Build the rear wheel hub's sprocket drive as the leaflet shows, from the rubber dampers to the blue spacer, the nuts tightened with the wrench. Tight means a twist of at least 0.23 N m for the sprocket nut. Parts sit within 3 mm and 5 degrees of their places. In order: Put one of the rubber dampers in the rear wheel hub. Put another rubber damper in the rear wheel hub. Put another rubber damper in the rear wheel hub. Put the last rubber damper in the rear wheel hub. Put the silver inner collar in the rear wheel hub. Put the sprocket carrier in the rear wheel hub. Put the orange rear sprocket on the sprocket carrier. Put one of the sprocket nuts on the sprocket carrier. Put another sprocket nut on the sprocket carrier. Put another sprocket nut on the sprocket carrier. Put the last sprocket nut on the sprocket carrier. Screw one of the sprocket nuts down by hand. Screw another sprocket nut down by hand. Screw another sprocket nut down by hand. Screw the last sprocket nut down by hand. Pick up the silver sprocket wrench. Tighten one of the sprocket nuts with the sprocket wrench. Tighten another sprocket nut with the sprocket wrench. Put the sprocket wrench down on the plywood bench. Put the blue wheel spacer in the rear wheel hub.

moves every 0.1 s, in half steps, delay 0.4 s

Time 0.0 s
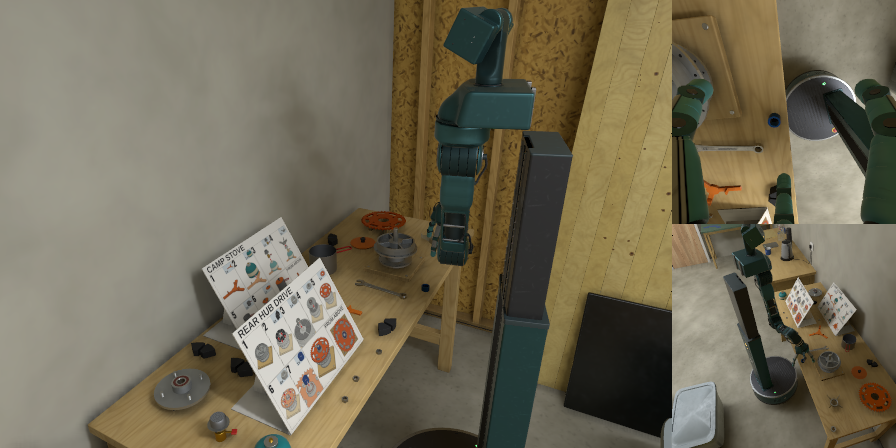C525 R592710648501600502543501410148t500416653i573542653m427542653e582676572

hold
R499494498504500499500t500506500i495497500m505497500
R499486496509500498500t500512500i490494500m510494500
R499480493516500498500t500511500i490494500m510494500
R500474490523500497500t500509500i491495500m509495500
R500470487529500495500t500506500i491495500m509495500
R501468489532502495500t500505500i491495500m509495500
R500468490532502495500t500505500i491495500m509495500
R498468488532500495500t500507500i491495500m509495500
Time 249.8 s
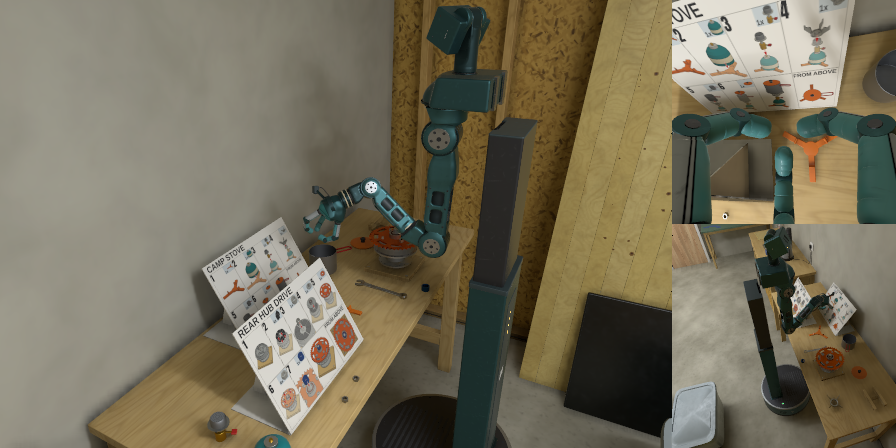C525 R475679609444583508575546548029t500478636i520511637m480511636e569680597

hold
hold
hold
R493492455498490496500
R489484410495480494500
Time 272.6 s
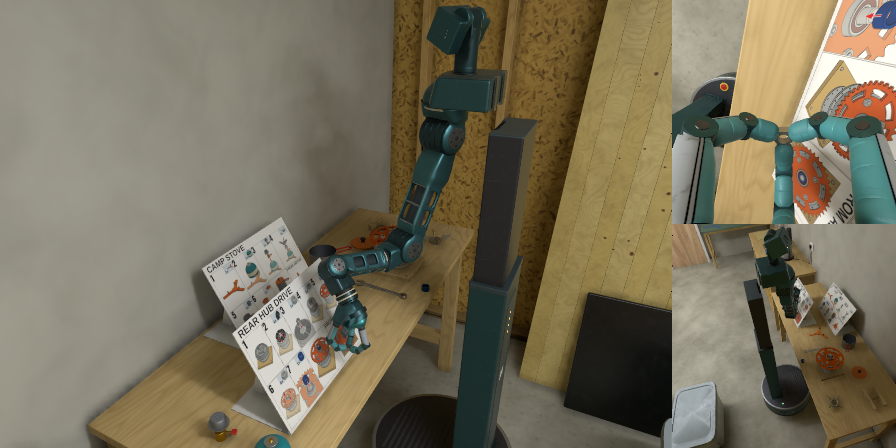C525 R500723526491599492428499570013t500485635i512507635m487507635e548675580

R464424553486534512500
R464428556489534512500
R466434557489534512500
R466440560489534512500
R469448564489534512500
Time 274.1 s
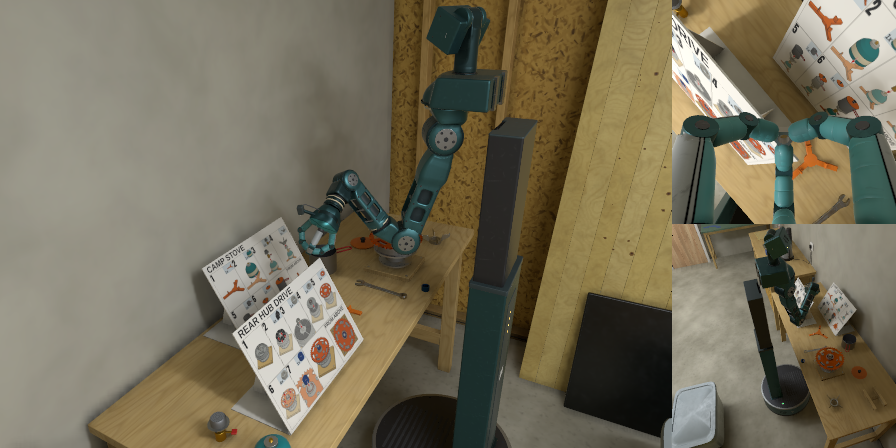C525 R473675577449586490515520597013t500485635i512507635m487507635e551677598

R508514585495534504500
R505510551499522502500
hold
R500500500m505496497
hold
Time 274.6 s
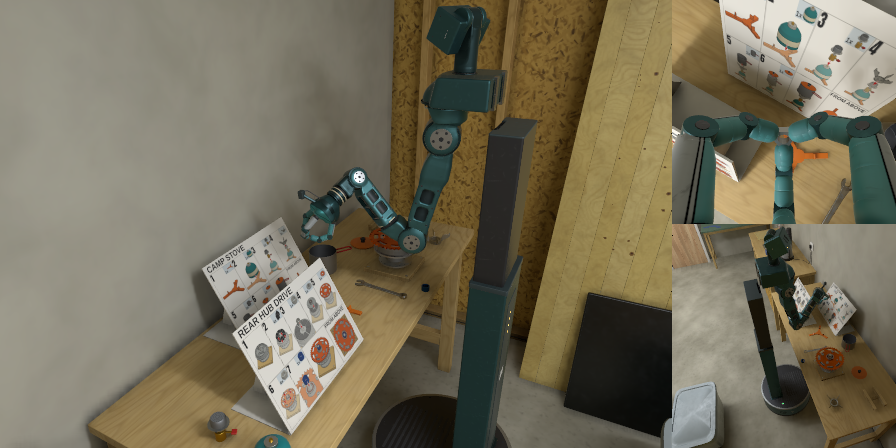C525 R472677602444583503546528584013t500485635i512507635m487507635e559679601

R501502506500502500500
R509506536497516500500
R518512570493530502500
R526516583492536501500
R530518584493536500500
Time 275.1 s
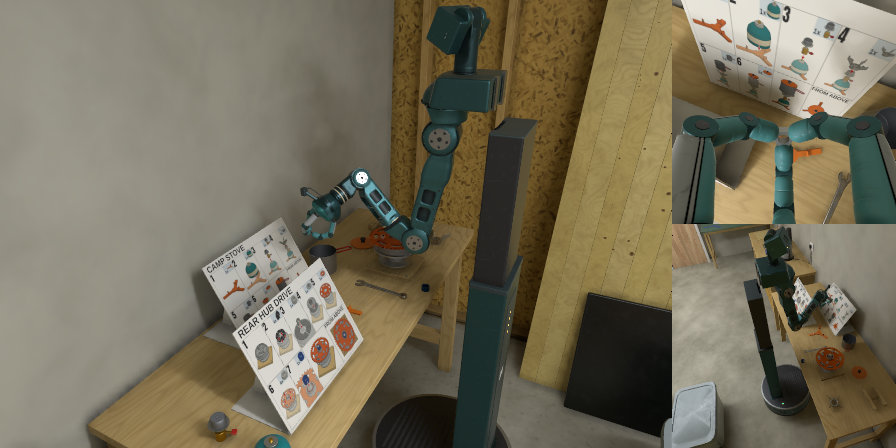C525 R473677607444583507551528581013t500485635i512507635m487507635e560679601

R534516579493538500500
R536516576493538500500i495496497m505496497
R540516574494536498500i495496497m505496497
R544516569492536497500i495496497m505496497
R546516566490538497500i495496496m505496496
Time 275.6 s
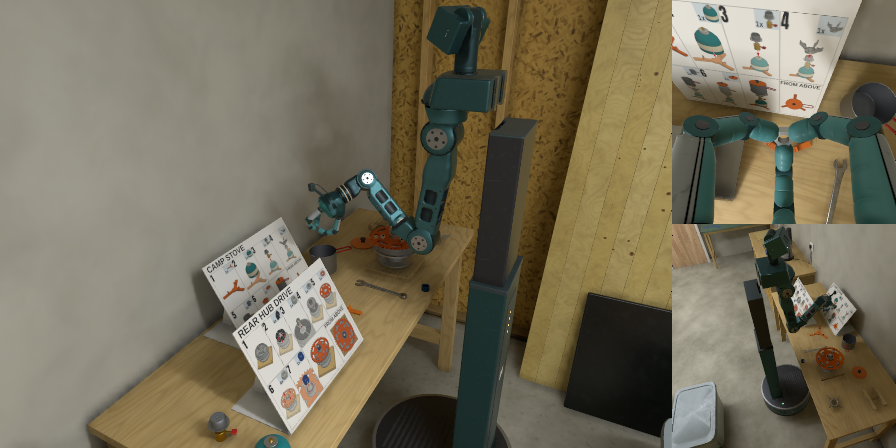C525 R479681626447583517572533561013t500485635i512507635m487507635e567680600

R547516564490538497500i495496496m505495496
R547516561491536496500i495496496m505495496
R549516558491536496500i495496496m505495496
R549516555489536495500i495496496m505495496
R550514554489536495500i495496496m505495496
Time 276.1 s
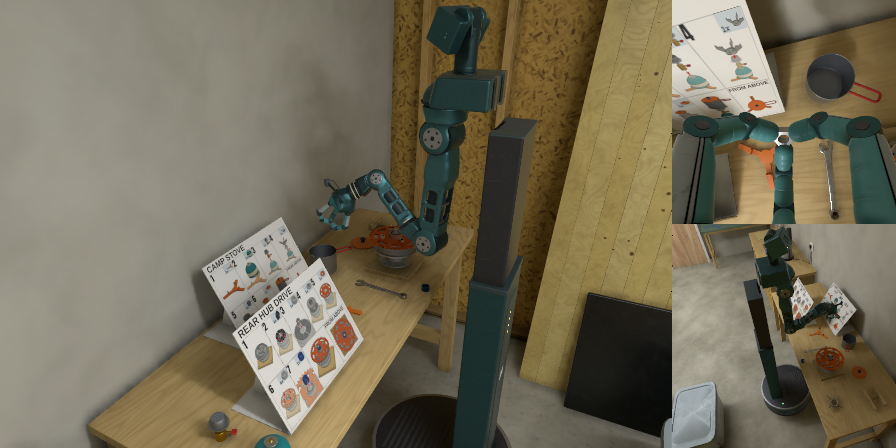C525 R491686646456586526588536529013t500485635i512507635m487507636e571680598

R550514554489536495500i495496496m505495496
R551514552488536493500i495496497m505495497
R551514549488534493500i495496497m505495497
R551514549488534493500i495496496m505495496
R552516548486534492500i495496496m505495496
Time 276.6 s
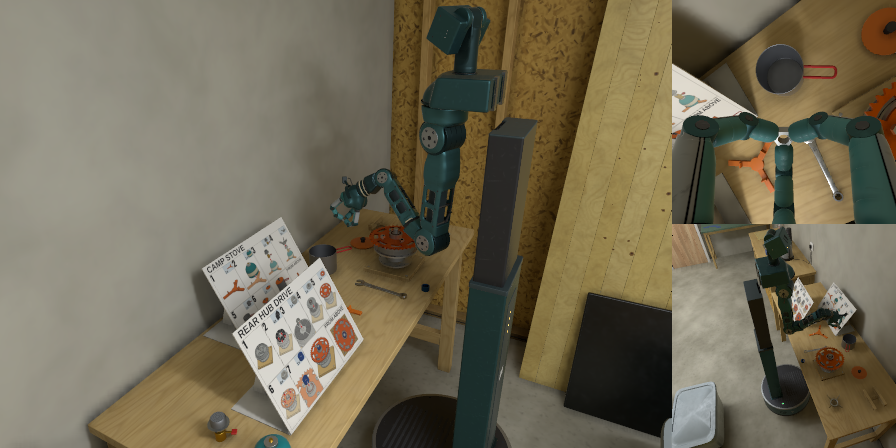C525 R505690662469591529594534494013t500485635i512507635m487507635e571680599

R553516546485534494500i495496496m505495496
R553514543485534494500i495496496m505495496
R554516542485534494500i495496496m505495496
R557518541485534494500i495496496m505495496
R558520540485534494500i495496496m505495496
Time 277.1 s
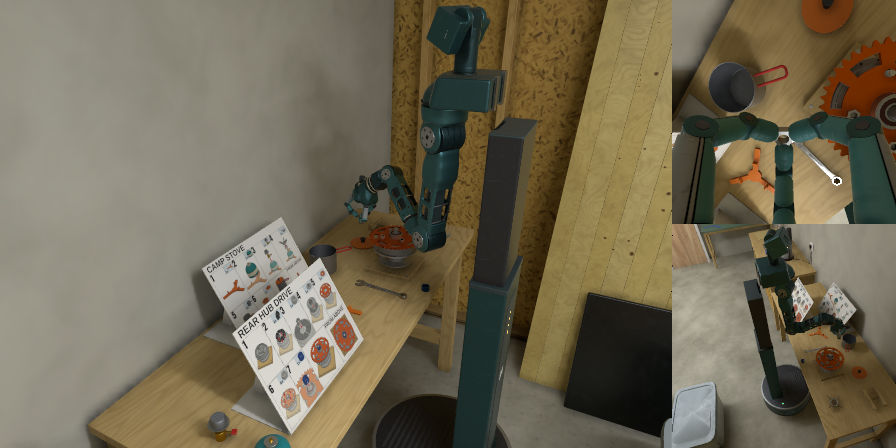C525 R520695675483596524588525460013t500485635i512507635m487507636e569680605

R557522537485532494500i495496496m505495496
R557526537485532494500i495496496m505495496
R557534534485530494500i495495496m505495496
R550540529486528495500i495495496m505495496
R535538520491518496500i495495496m505495496
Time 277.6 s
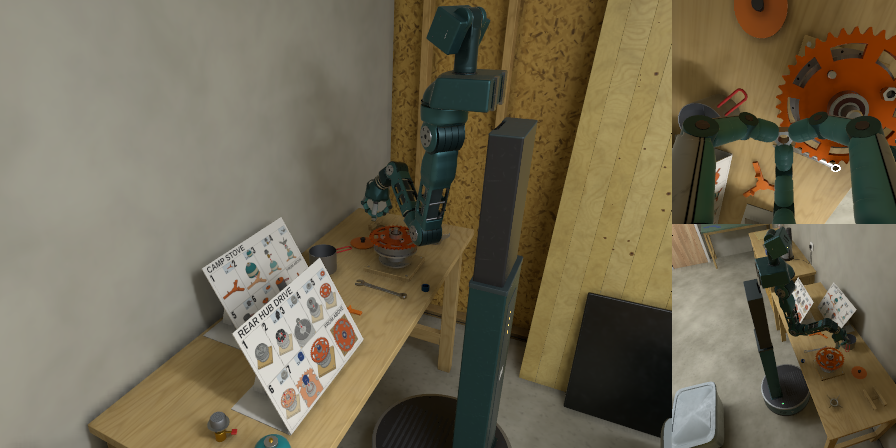C525 R535700686494599512571513431013t500485635i512507635m487507636e568678613

R519534509495510496500i495495496m505495496
R508520503498504499500i495495496m505495496
Ri495495496m505495496
Ri495495496m505495496
Ri496495496m505495496
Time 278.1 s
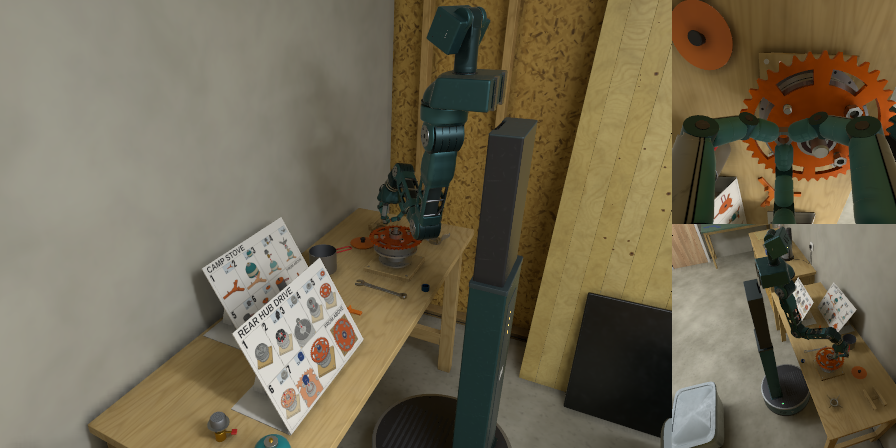C525 R548710693500600500553500415013t500485635i512507635m487507636e569677618

Ri496495496m505495496
R500502500i496495496m505495496
R500504500i495495497m505495496
R500508500i495495497m505495496
R501510498i496495497m505495496
R501510498i495495496m505495496
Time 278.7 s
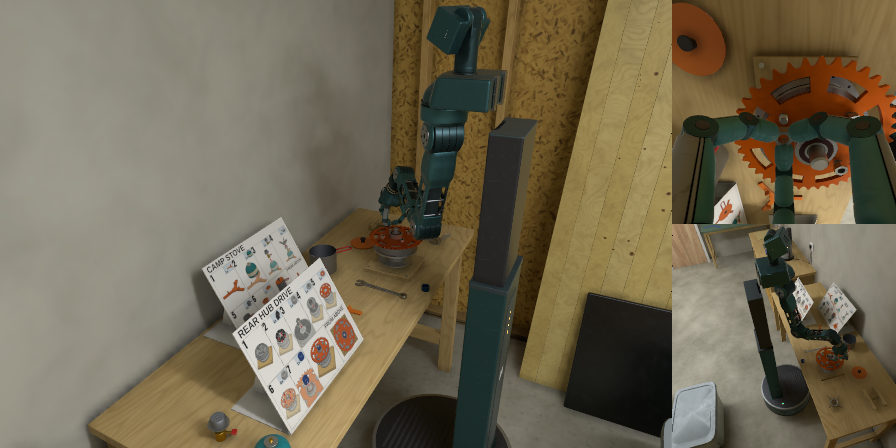C525 R549711694500600500552500415013t500485635i512507635m487507636e569677618

R500508500i495495496m505495496
R499508502i495495496m505495496
R500510500i496495496m505495496
R500510500i496495496m505495496
R500510500i496495496m505495496
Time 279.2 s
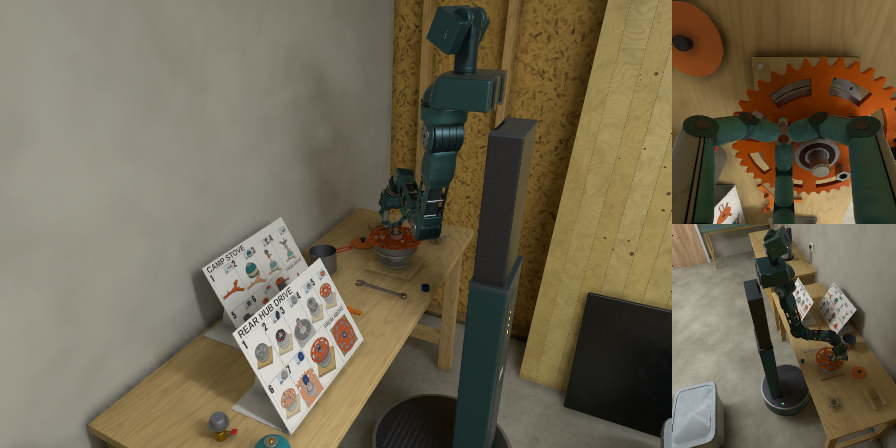C525 R549714693500600500552500415013t500485635i512507636m487507636e570677617

R500508500i496495496m505495496
R500508500i496495496m505495496
R500510500i496495497m505495496
R500510500i496495496m504495496
Ri496495496m504495496
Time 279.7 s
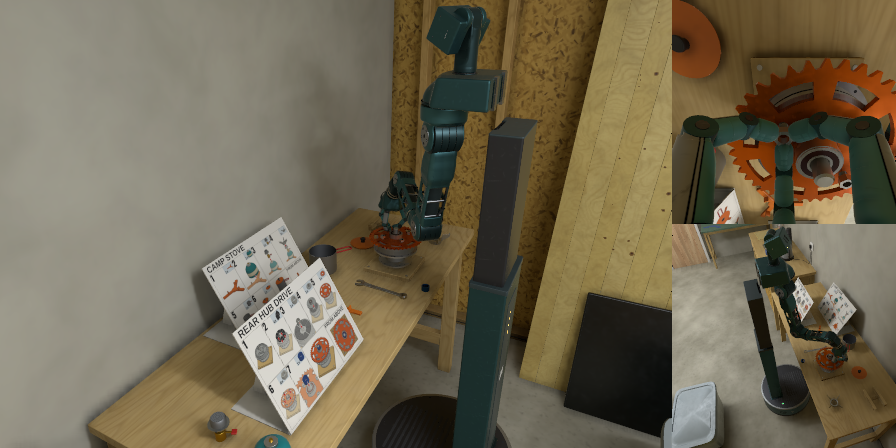C525 R549716694500600500552500415013t500485635i512507635m487507636e570678616

Rt500503499i496495497m504495497
Ri496495497m504495497
Ri496495497m504495497
R500500500i496495497m504495497
Ri496495497m504495497
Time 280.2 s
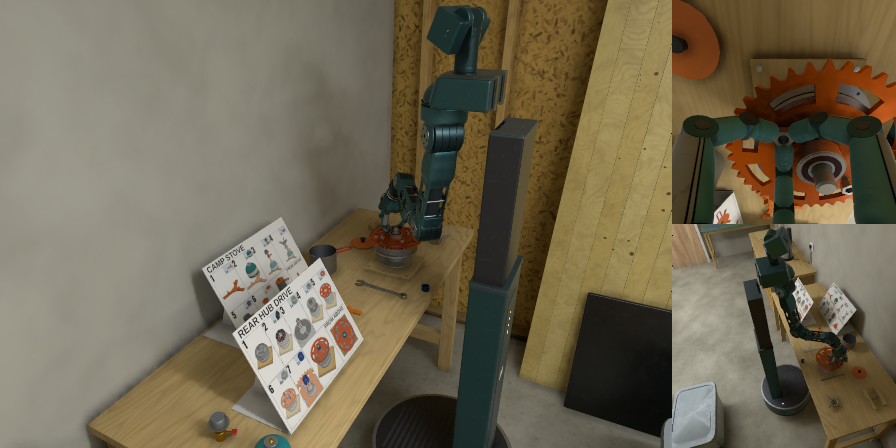C525 R549718694500600500552500415013t500485635i512507635m487507635e570678616

Ri496495497m504495497
Ri496495497m504495497
R500500500i496495497m504495497
Ri496495497m504495497
Rt500504498i496495497m504495497
Ri496495497m504495497
Ri496495497m504495497
R500502500t500502499i498498499m502498499
R498504499t500499500i499500500m501500500
R500506497i501500500m499500500
Rt500498500i501501500m498501500
Rt500498500i502501500m498501500
Rt500497500i503502500m497502500
Rt500497500
hold
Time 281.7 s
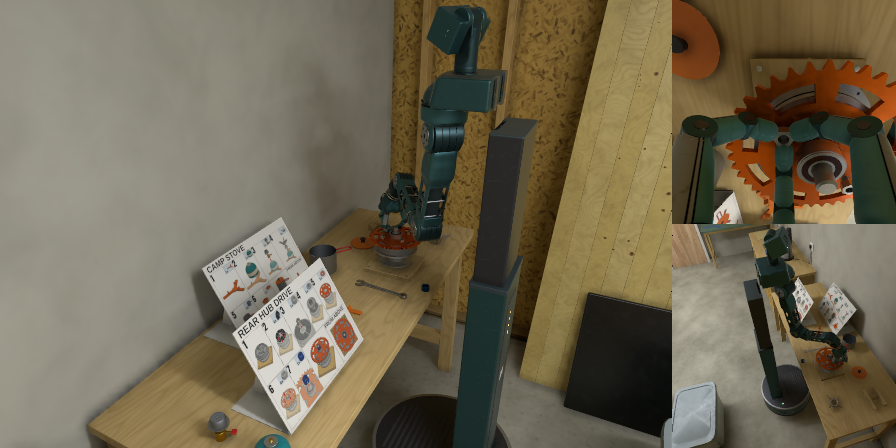C525 R549718694500600500552500415015t500484636i513508636m487508636e570678616

Ri502501500
Rt500499501i501501501m499501501
hold
hold
hold
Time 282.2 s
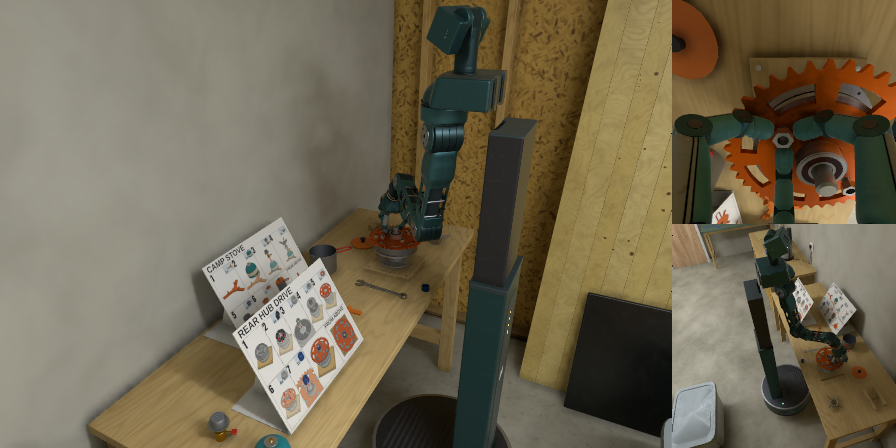C525 R549718693500600500552500415024t500479636i517510636m483510636e570678616

R500490500
R500482500
R500480500
R500478500
R500474500
R500470500503500500500
R501472498504498501500
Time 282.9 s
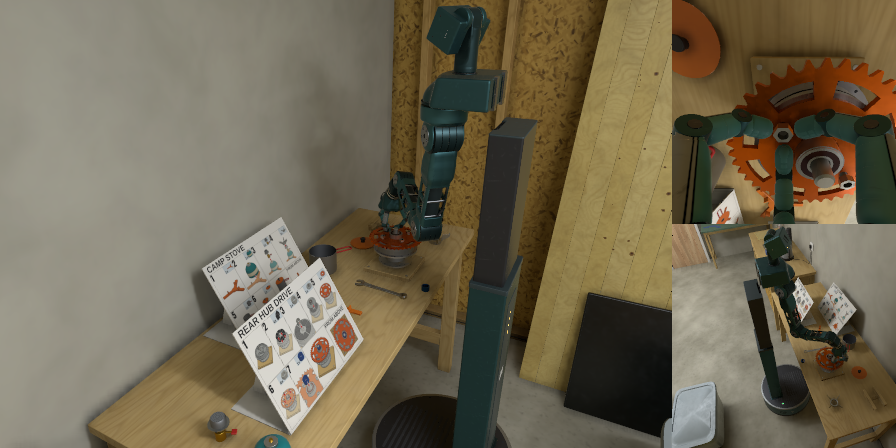C525 R549715693500600500552500415024t500479636i518510636m483510636e570678616

R501476496503498502500
hold
R501496498
R500500500500500500500
hold
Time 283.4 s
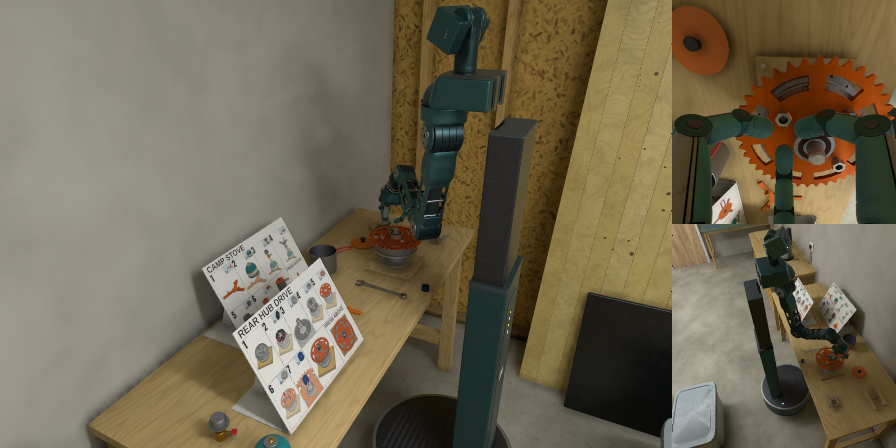C525 R549708693499600503553503415024t500479636i518510636m483510636e570677617

Rt500501500
Rt500508504i497498503m503498503
Rt500526508i500500516m500500516
Rt500541505i502501523m498501523
Rt500545495i499499519m501499519
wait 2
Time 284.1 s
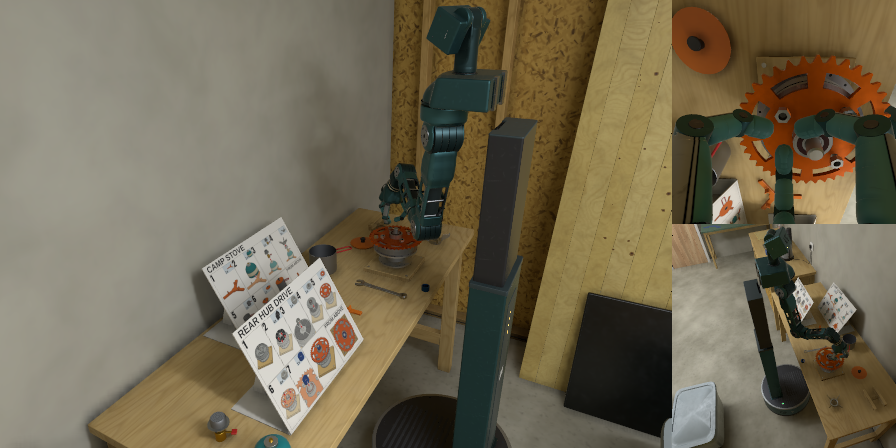C525 R549708693499600503553503415020t500484639i517510639m483510639e570677617

Rt500506495
Rt500498501i496498496m504498496
Rt500489507i495497484m507496484
Rt500474515i497498466m503498466
Rt500470514i505503459m494503459
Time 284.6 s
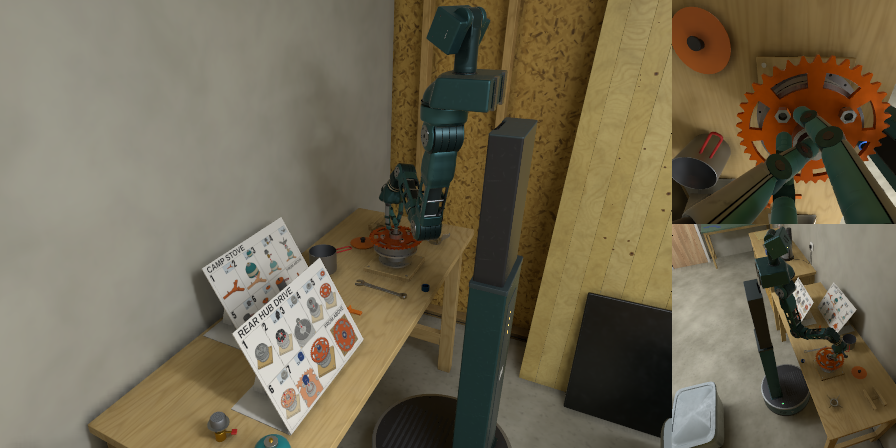C525 R549708693499600503553503415031t500533637i517510661m483510661e570677617

Rt500481509i509505468m490506469
Rt500482510
Rt500489505i503502496m497502496
Ri501501498m499501497
R501498498t500496501
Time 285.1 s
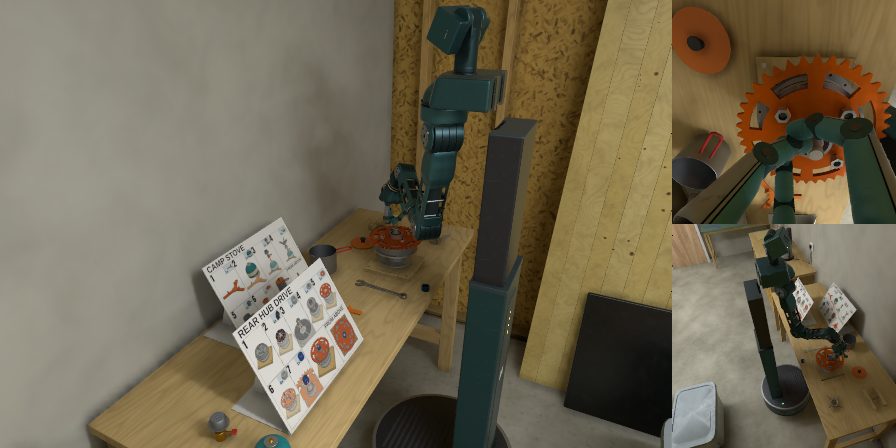C525 R549708693499600503553503415020t500519643i515509628m485509628e570677617

R502486497506500502500
R508474493512498504500
R513474485517498507500
R518480479523498509500
R520484475527496510500
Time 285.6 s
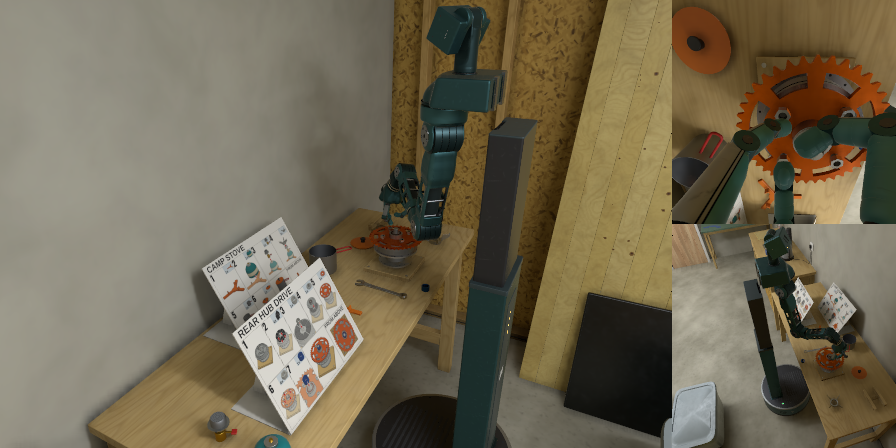C525 R549707693499600503553503415010t500500653i517510613m483510613e570678616

R520488473530494510500
R518490471532494511500
R517490470532494511500
R514488463532492511500
R512490457531490512500
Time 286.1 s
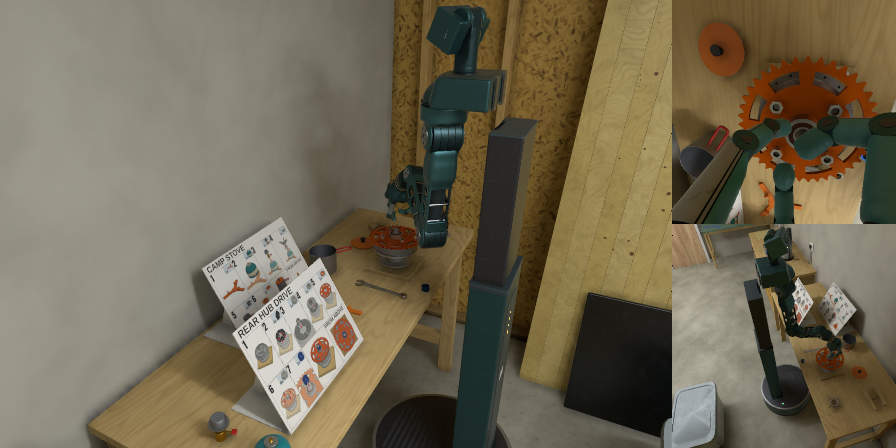C525 R553701689491597524554525420010t500500653i517510613m483510612e573680600

R510502448525486513500
R511514441517484515500
R519528437501482513500
R526540437486480509500
R524550446481484506500
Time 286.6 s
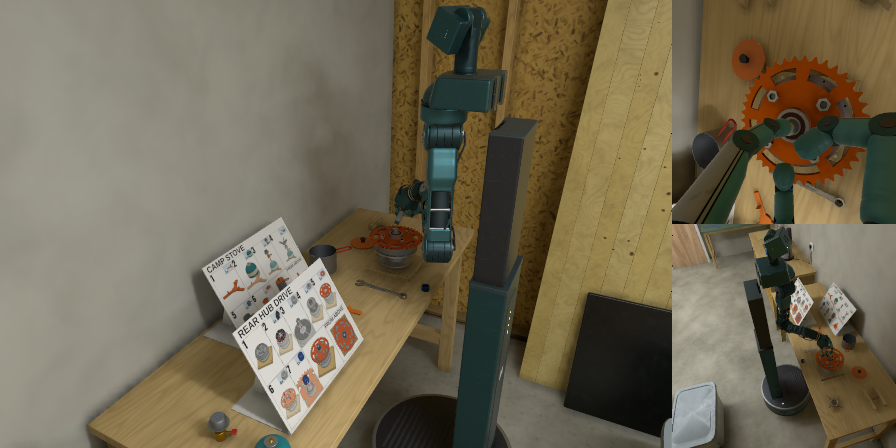C525 R557698679477584549556553436010t500500653i517510613m483510612e570677575

R519554460482488501500
R512548477487492501500
R507538490
R502522497
hold
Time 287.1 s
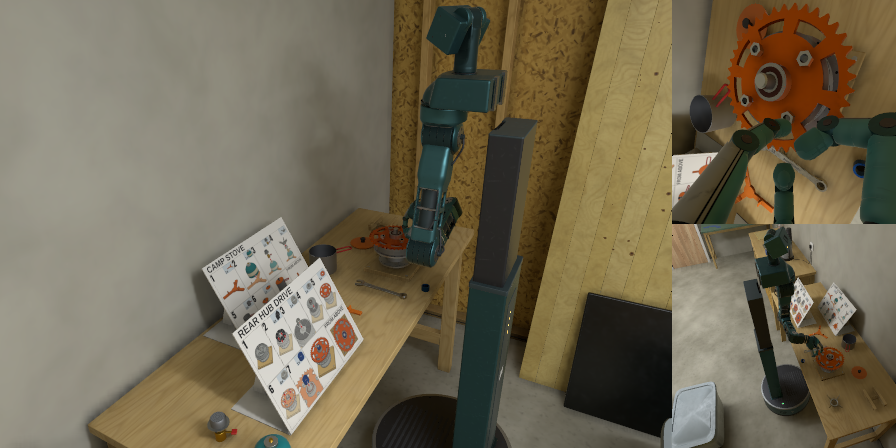C525 R562708663463583541559556442010t500500653i517510613m483510612e559676573

R500500500498500499500
hold
R499500504
R498498530
R492496551
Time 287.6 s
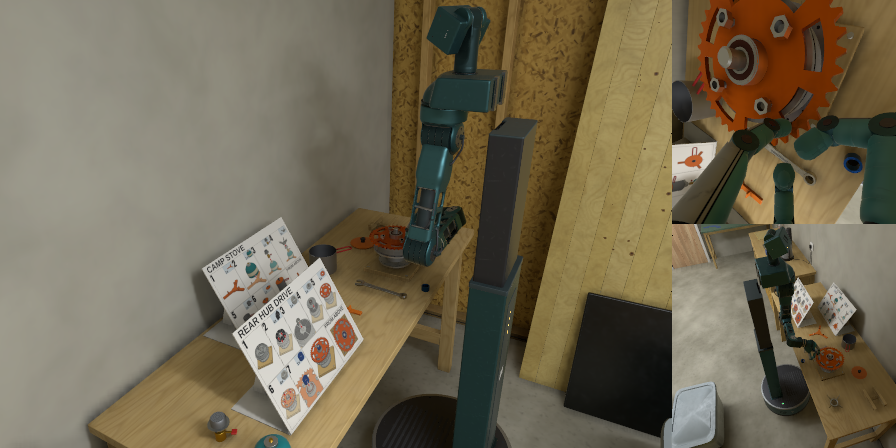C525 R563714660462585537561553441010t500500653i517510613m483510612e558676574

R483498530
R474500491
R468500469
R468500459
R502500470t500494503
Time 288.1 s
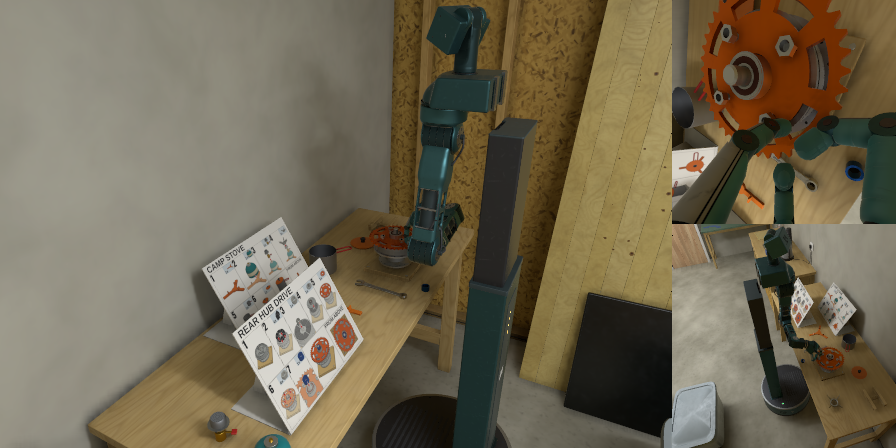C525 R562714667462585536561553441011t500501652i517510613m483510612e564677577

R539500491
R534502532t500499500
R508502557t500501500
R485500531
R473498490
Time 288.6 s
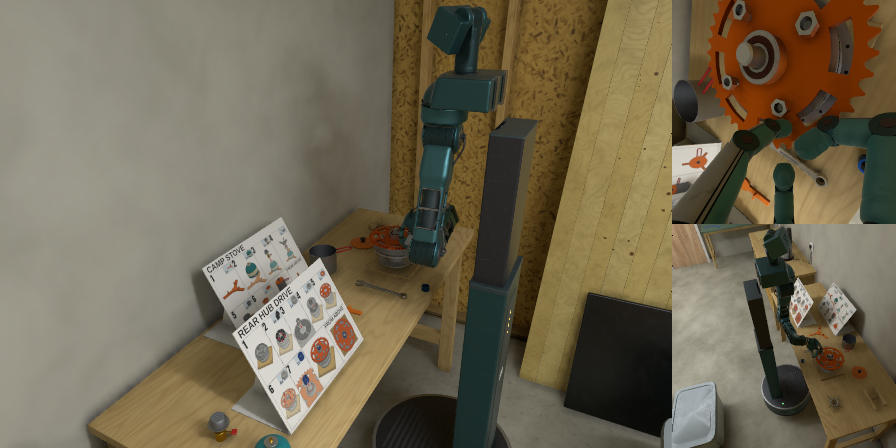C525 R560714660462585537561553441010t500500653i517510613m483510612e559676573

R466498465
R464500454
R495500456
R536500484t500495502
R534502527t500499500
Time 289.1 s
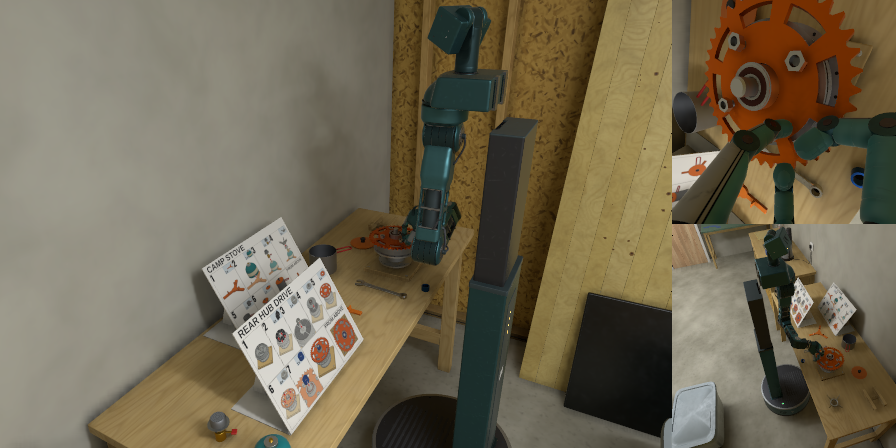C525 R561714668464585538561553440012t500503651i517510613m483510612e563677574

R510502557
R487500535
R473498493
R466498465
R465500453
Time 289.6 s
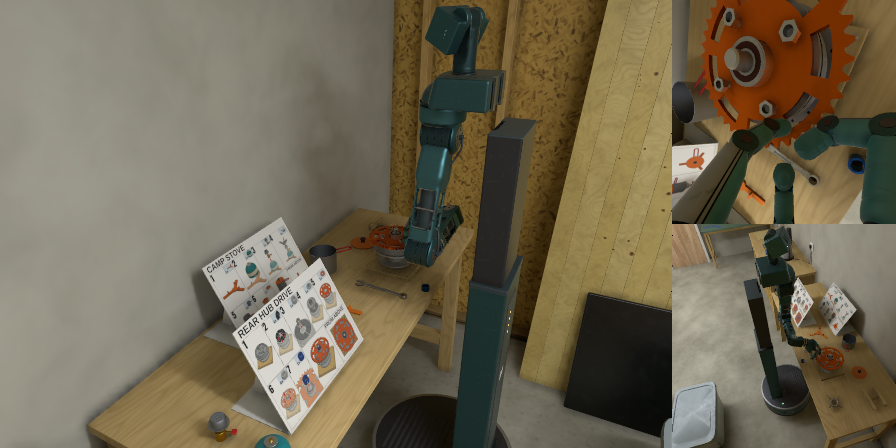C525 R562714665462585537561553441010t500500653i517510613m483510612e563677577

R500502463
R540502489t500496502
R538502530t500499501
R510500557
R485498531
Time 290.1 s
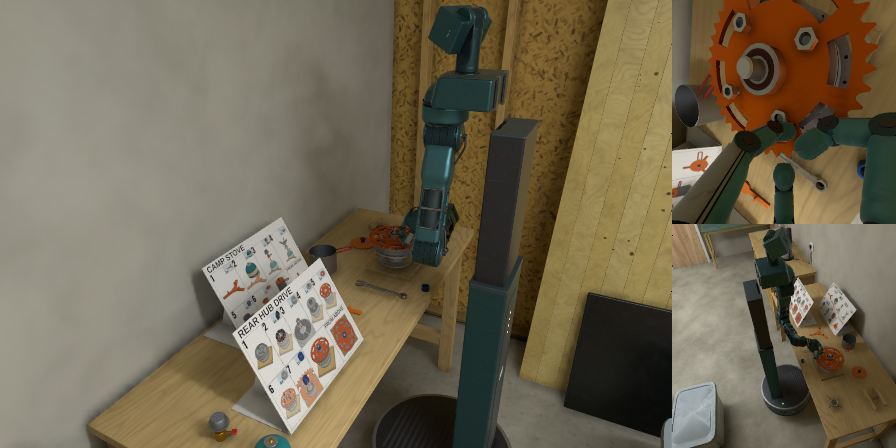C525 R557714661462585537561553441011t500501652i517510613m483510612e561675571

R471498489
R466500465
R466502455
R497502460t500494504
R538500485t500495502
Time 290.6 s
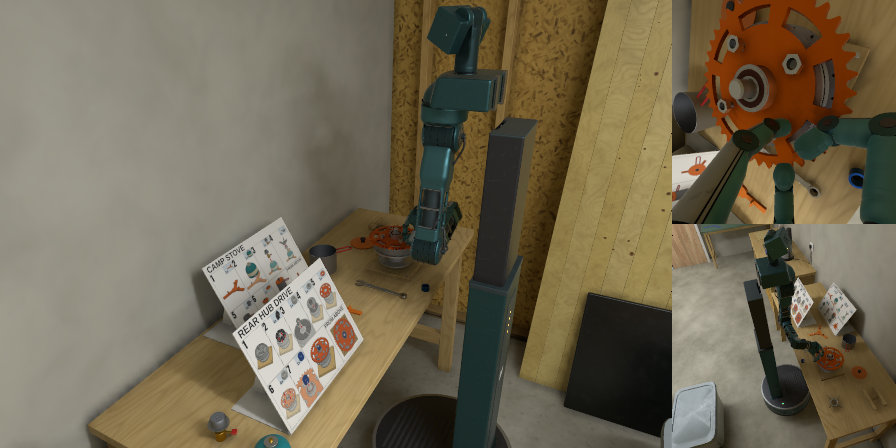C525 R561714668462585537561553441011t500501652i517510613m483510612e564677576

R534502528t500499500
R510502557
R486500532
R473498490
R466498465
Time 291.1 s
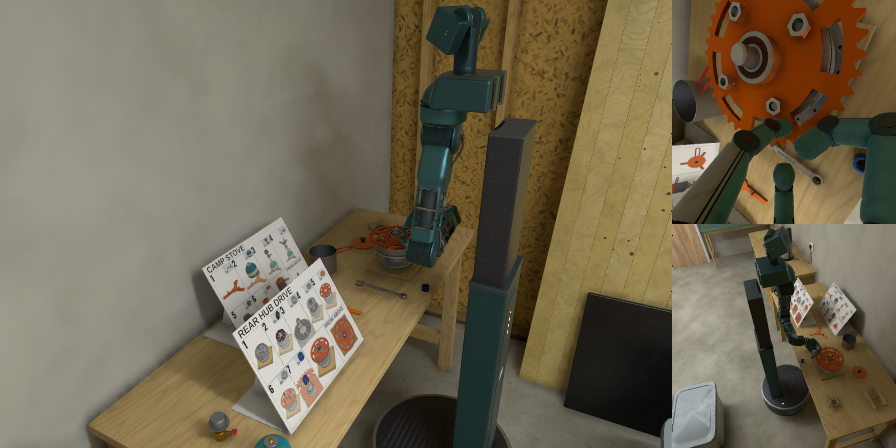C525 R562714661462585537561553441010t500500653i517510613m483510612e561677575

R466500455
R498500462
R538500488t500496502
R536502529t500499501
R512502558
